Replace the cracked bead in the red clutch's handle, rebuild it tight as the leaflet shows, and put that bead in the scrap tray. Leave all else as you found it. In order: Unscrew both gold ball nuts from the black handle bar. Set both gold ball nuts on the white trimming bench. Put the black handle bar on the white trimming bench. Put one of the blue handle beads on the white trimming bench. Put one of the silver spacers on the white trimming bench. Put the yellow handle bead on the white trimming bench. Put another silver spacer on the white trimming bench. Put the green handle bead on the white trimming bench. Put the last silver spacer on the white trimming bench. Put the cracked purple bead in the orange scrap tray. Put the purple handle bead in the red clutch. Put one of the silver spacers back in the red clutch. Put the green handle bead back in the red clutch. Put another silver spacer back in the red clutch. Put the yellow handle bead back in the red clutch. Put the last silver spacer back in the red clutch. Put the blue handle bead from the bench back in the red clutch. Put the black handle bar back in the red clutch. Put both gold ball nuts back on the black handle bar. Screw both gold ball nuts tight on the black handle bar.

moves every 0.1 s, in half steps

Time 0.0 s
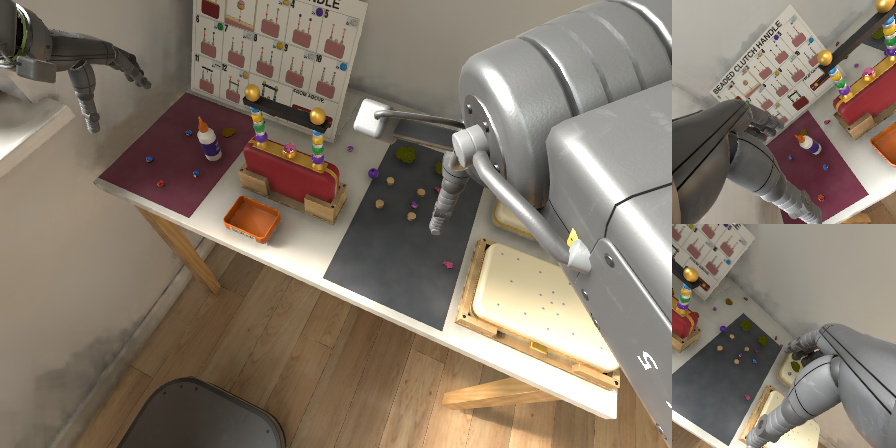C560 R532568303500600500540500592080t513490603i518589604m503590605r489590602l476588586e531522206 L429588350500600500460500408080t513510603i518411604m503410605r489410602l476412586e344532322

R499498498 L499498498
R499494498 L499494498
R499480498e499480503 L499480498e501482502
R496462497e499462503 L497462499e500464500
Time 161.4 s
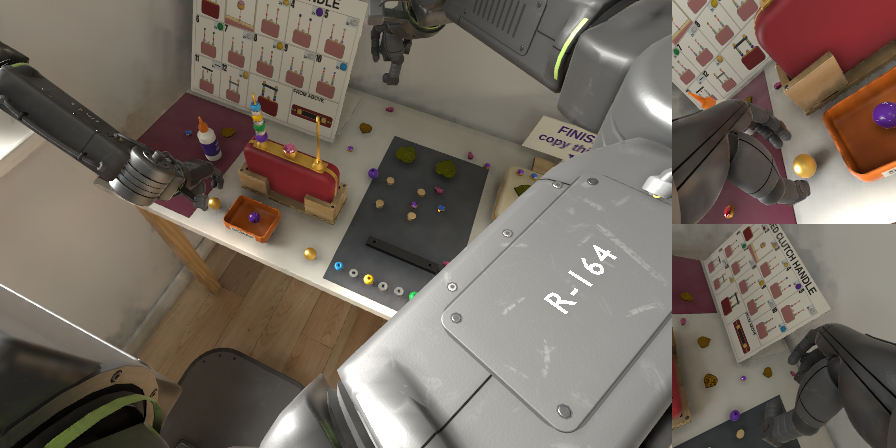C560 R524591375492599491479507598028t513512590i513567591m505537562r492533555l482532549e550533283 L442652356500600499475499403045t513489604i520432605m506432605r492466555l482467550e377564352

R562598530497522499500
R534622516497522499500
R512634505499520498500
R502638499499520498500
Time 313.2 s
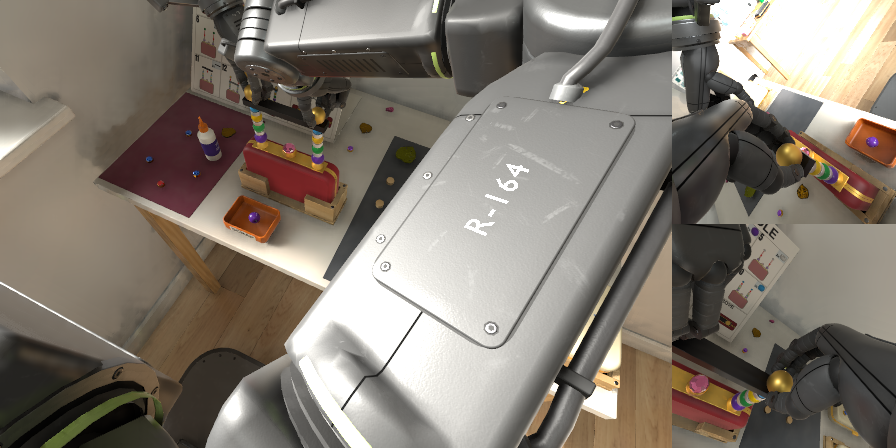C560 R497599359499600499557501582016t511525604i520553605m505554604r492534549l482533544e538526293 L470599372501600500432501573016t514474604i520443605m505446605r492466549l482467544e390546356

Rr500501499 Lr500499498l500499499
R501498497i499495498m500495498
Rr500501499l500501500
Ri499494498 L498498497
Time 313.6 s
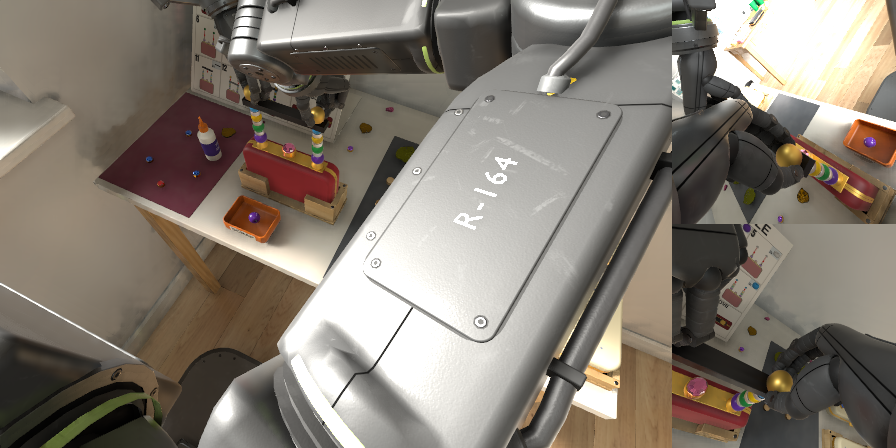C560 R497599359500600500560500580017t512524604i520554605m505554604r492535548l482535543e537526294 L470599372501600499434501575016t513474604i520444605m505446605r492465548l482466543e392547356

Rt502510497i499496499m500497499 Lt499491498i499505499m500505499
R499498498500498500500t500502500i500499500m500499500r500499500l500499500 Lt500498500i500501500m500501500
R501498497500480500500t500499500i500501500m500501500e510494490 L498498497501480502500t500501500i500499500m500499500
R501500497500436500500t500499500i500502500m500502500e508494489 L498500497502436503500t500501500i500498500m500498500e451482495
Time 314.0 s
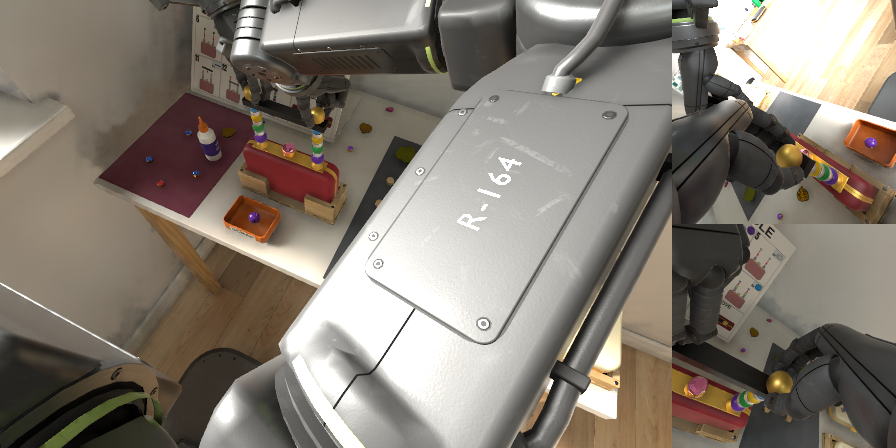C560 R497599359500600500557500582019t512523605i520554605m505555605r492534548l482534543e537525293 L470599372501600500432501573019t513476605i520443605m505445605r492465548l482466543e391547356

R501500497500394500500t500499500i500503500m500502500e556498448 L496500497502394503500t500501500i500498500m500498500
R500498496500370500500t500498500i500503500m500503500 L496498497503370501500t500502500i500497500m500498500
R502498495500366500500t500494500i500505500m500505500r500500502l500500501 L498500497501366497500t500506500i500494500m500495500r500500502l500500501e443430484
R503498498501376502500m500506500r500499503l500499502 L501500497500376496500t500506500i500493500m500496500r500500503l500501503
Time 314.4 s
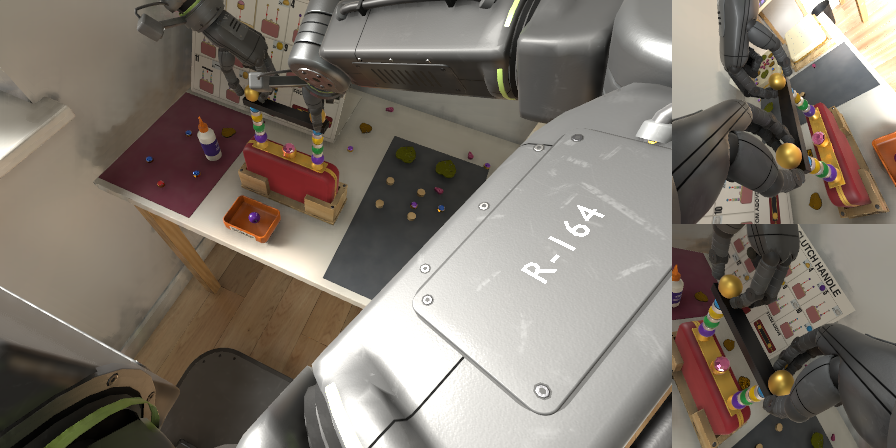C560 R497599358501600498484502599029t512519605i520560605m505560605r492534549l481534544e546525285 L470599372498600501400498505027t513480605i520439605m505440605r492466549l482466544e379538354

R504498503502388503500i500503500m500504500r500500506l501499505e530532479 L500500496500388496500m500496500r500501503e495430487
R502496503505406504500i500501500m500501500e531566485 L500498496501408497500i500495500m500499500r499501505l500501504e500470496
R500496500505438504500t501500500 L502498495501440497500t500501500l500500503
Rr500500502l500500502 L503496496501470497500i500501500r500499503l500500503
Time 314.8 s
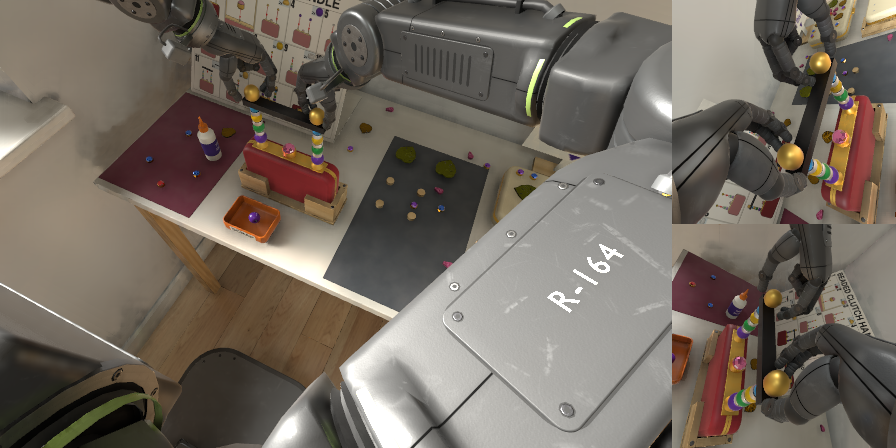C560 R498599359500600500439500579033t512516605i520562605m505563605r492534554l482533548e551532282 L470599372499600500410499457034t513482604i520434605m505438605r491467554l482467548e378531353

Li500504500r500500502
Lt500501500
Rl500500501 Lr500500501
hold
